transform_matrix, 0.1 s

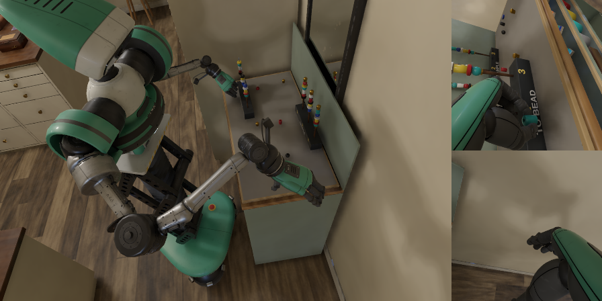R 578 -173 1158, 0 0 -100, 100 0 0, 96, tips 15 -12 123, 21 106 124, 4 106 125, -13 107 122, -28 104 102. L 212 523 860, 38 31 -87, -64 77 0, 3, tips 15 -34 124, 16 -60 125, 6 -44 69, -10 -40 61, -21 -39 55. Base. Camera 580 -575 1865, -25 57 -78, 96 23 -14
right matrix: 0.000 1.000 -0.001 0.578 1.000 0.000 0.000 -0.173 0.000 -0.001 -1.000 1.158; gripper: 0.096; thumb: 0.015 -0.012 0.123; index: 0.021 0.106 0.124; middle: 0.004 0.106 0.125; ring: -0.013 0.107 0.122; little: -0.028 0.104 0.102
left matrix: -0.670 -0.639 0.378 0.212 -0.557 0.769 0.313 0.523 -0.491 -0.001 -0.871 0.860; gripper: 0.003; thumb: 0.015 -0.034 0.124; index: 0.016 -0.060 0.125; middle: 0.006 -0.044 0.069; ring: -0.010 -0.040 0.061; little: -0.021 -0.039 0.055
base: 0.000 0.000 0.000

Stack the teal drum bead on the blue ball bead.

left matrix: -0.702 -0.591 0.397 0.212 -0.515 0.807 0.289 0.522 -0.491 -0.001 -0.871 0.910; gripper: 0.000; thumb: 0.016 -0.041 0.122; index: 0.017 -0.053 0.123; middle: 0.006 -0.044 0.067; ring: -0.010 -0.040 0.059; little: -0.020 -0.039 0.054
